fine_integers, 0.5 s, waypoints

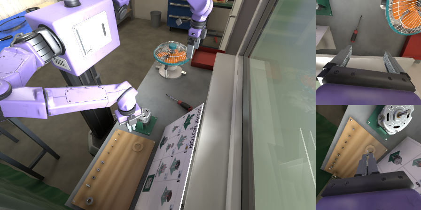R 440 -220 145, 0 -1 -100, 54 84 -1, 8. L 537 237 310, 0 0 -100, 0 100 0, 94. Base. Camera 721 -513 755, -29 58 -76, 89 46 1
44015,-21998,14521,8886,30117,-99,800,53725,23669,31044,-5,31410,8,9400,0,0,0

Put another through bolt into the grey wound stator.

46069,-12748,12561,9872,29866,-72,0,53697,23649,31095,-7,31404,-5,9400,9,0,-3
